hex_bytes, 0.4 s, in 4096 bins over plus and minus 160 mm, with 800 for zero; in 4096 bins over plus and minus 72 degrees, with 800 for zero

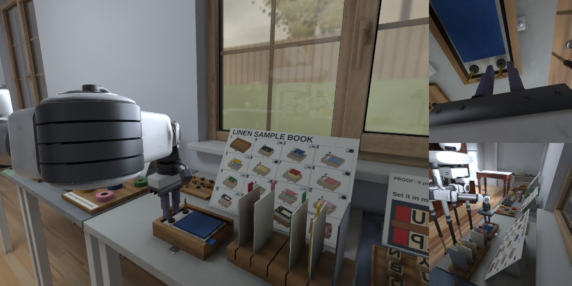R -124 324 594, 1 100 3, -58 3 -82, 25. Base. Camera 392, 0 21 98, 100 1 0

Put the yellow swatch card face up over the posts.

A9778C4DF7FA8417FE41C800800800
